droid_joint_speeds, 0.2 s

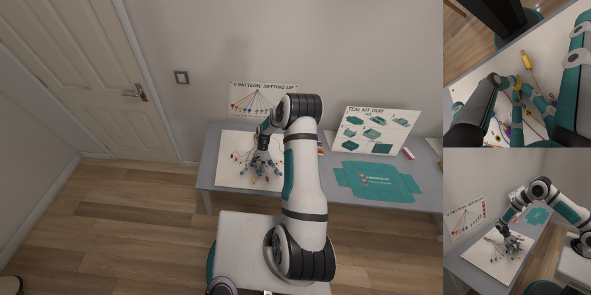R joints -3 56 95 -2 63 -1, 468 13 854, -55 -5 -83, 83 7 -55, 13, tips 0 -14 147, 112 -37 130, 9 12 147, -8 12 147, -109 -35 133. Torso joints 767. Base. Camera 16 194 1703, 58 6 -81, 10 -100 0

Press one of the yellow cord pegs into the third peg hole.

[0.00, 0.02, -0.03, 0.00, 0.01, 0.00, 1.00, 0.000, 0.022, -0.013, -0.012, 0.004, 0.011, -0.015, -0.018, -0.013, 0.014, -0.016, -0.012, 0.013, 0.003, 0.014, 0.000, 0.000, 0.000, 0.00]
